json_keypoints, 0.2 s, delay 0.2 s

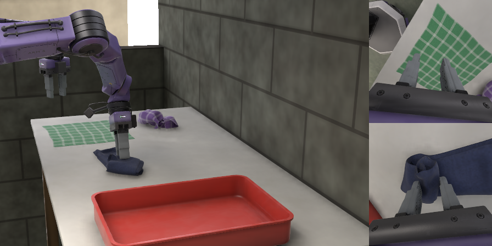R 479 -64 37, -2 -35 -94, 3 94 -35, 36. L 343 358 141, 0 0 -100, 89 46 0, 40. Base. Camera 155 -1511 550, 32 91 -27, 94 -33 1
{"right": {"points": [481.0, -22.5, 149.7, 478.2, -90.6, 47.0, 479.6, -37.7, 27.4]}, "left": {"points": [343.1, 358.1, 261.3, 369.6, 371.8, 141.2, 316.1, 344.0, 141.4]}, "base": [0.0, 0.0, 0.000]}

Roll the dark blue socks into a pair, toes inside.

{"right": {"points": [476.6, -38.3, 181.6, 475.9, -90.7, 70.0, 475.4, -35.4, 58.3]}, "left": {"points": [343.0, 357.9, 261.4, 369.5, 371.6, 141.3, 316.1, 343.9, 141.4]}, "base": [0.1, 0.0, 0.000]}
